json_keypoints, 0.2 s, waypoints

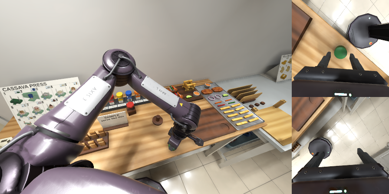R 362 -507 268, 0 0 -100, 0 -100 0, 110. L 380 -51 49, 0 -1 -100, -94 33 0, 62. Base. Head 20 44. Camera 132 25 620, 67 25 -70, 34 -94 0
{"right": {"points": [362.1, -507.1, 388.5, 361.9, -441.8, 268.6, 361.8, -571.8, 268.3]}, "left": {"points": [380.0, -49.8, 169.2, 341.1, -37.0, 49.2, 418.1, -64.1, 49.1]}, "base": [0.0, 0.0, 0.000], "head": [0.352, 0.775]}

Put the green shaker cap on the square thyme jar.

{"right": {"points": [362.2, -507.4, 388.3, 361.9, -442.1, 268.5, 361.9, -572.1, 268.2]}, "left": {"points": [379.9, -48.0, 149.5, 341.0, -35.2, 29.6, 418.0, -62.3, 29.5]}}
